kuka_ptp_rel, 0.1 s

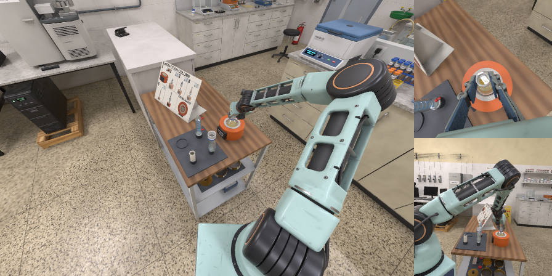R joints 39 57 50 101 78 -25 67, 699 -4 151, 59 7 -81, 14 -99 1, 32. Torso joints 413. Camera -2 137 766, 65 2 -76, 2 -100 0

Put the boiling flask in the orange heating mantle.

PTP_REL {A1 -0.02, A2 0.11, A3 -0.07, A4 0.09, A5 -0.41, A6 -0.01, A7 0.38}
GRIP(0.2)
